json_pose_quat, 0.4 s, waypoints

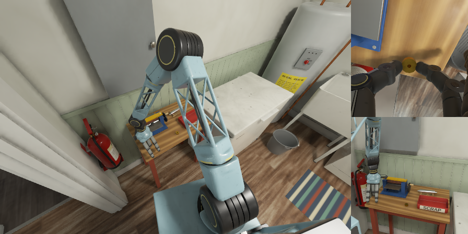R 567 251 58, 0 -1 -100, -85 -52 0, 21, tips 0 -24 176, 30 101 174, 0 20 178, -30 108 170. Camera 16 183 916, 64 -18 -75, -27 -96 0
{"arm": {"position": [0.567, 0.251, 0.058], "rotation": [0.002, 0.872, -0.489, 0.002], "gripper": 0.021, "thumb": [0.000, -0.024, 0.176], "index": [0.030, 0.101, 0.174], "middle": [0.000, 0.020, 0.178], "ring": [-0.030, 0.108, 0.170]}}

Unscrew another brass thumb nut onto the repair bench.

{"arm": {"position": [0.562, 0.251, 0.028], "gripper": 0.007, "thumb": [0.000, -0.013, 0.172], "middle": [0.000, 0.002, 0.172], "ring": [-0.030, 0.109, 0.170]}}
